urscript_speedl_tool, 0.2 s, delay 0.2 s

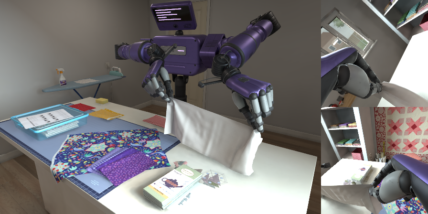R 46 324 1114, 51 77 -39, -61 0 -79, 0, tips 27 82 214, 28 106 217, 12 79 110, -17 75 98, -39 73 89. L 403 375 840, 33 91 -26, -28 36 89, 0, tips 25 -67 219, 30 -91 220, 11 -79 110, -18 -75 98, -39 -73 89. Camera 591, -1 32 95, 100 2 0

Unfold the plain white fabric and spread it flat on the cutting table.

speedl(in_tool([0.027, 0.006, 0.009, -0.01, 0.11, -0.01]), a=5) # right
rq_move(255) # right
set_thumb([0.000, 0.000, 0.000]) # right
set_index([0.000, 0.000, 0.000]) # right
set_middle([0.000, 0.000, 0.000]) # right
set_ring([0.000, 0.000, 0.000]) # right
set_little([0.000, 0.000, 0.000]) # right
speedl(in_tool([-0.009, -0.035, -0.010, 0.00, 0.00, 0.00]), a=5) # left
rq_move(255) # left
set_thumb([0.000, 0.000, 0.000]) # left
set_index([0.000, 0.000, 0.000]) # left
set_middle([0.000, 0.000, 0.000]) # left
set_ring([0.000, 0.000, 0.000]) # left
set_little([0.000, 0.000, 0.000]) # left
